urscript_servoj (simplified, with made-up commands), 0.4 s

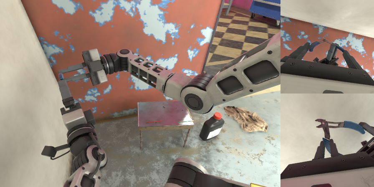R joints 31 7 10 62 90 -71 40, 607 -148 576, 51 86 0, -51 31 -81, 17. L joints 39 3 -77 60 -93 -40 46, 565 -113 531, 84 -50 20, -17 10 98, 110. Torso joints 68. Camera 202 77 838, 39 -66 -65, -87 -50 -1
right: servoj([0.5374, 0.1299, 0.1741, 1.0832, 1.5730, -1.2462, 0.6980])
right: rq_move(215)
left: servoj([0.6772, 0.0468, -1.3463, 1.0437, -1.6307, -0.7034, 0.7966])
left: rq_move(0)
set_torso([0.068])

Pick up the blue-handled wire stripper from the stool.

right: servoj([0.5118, 0.1171, 0.1787, 1.0567, 1.5816, -1.2524, 0.4499])
right: rq_move(255)
left: servoj([0.6784, 0.0460, -1.3460, 1.0431, -1.6323, -0.7050, 0.7980])
